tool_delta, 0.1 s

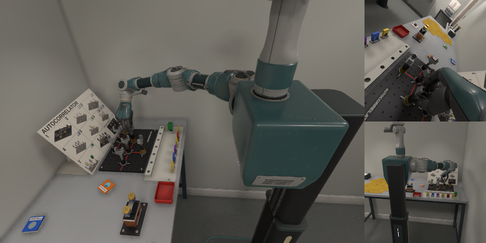R -314 585 805, -1 100 0, -10 0 -100, 18, tips 15 31 124, 24 63 125, 7 64 125, -10 42 56, -22 41 51. Base. Camera 698, -3 57 82, 100 5 0

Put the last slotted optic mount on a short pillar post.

R499500500501500500485t501511497i499495498m499494497r500500500l501499501 B500500500
